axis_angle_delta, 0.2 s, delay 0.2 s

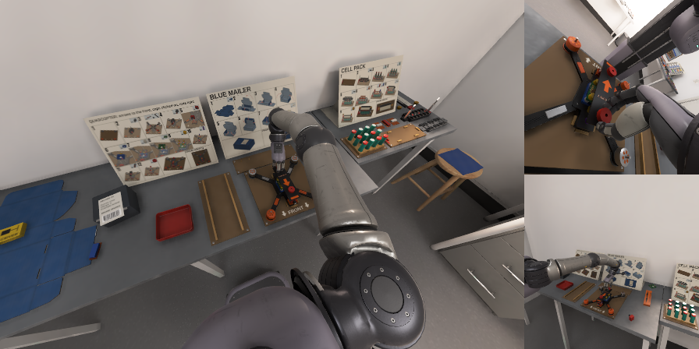R 509 -264 75, 0 0 -100, -93 37 0, 21, tips 11 20 104, 21 54 106, 5 53 105, -8 35 47. Base. Head -22 55. Camera 118 -27 665, 53 -21 -82, -38 -93 0

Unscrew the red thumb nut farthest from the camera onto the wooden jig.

position: 0.0 0.0 0.0; rotation: 0.00 0.00 -1.00 44.8; gripper: 3.1; thumb: 0.1 -0.2 0.0; index: -0.1 0.8 -0.1; middle: 0.0 0.8 0.0; ring: 0.0 -0.1 0.5
base: 0.0 0.0 0.0
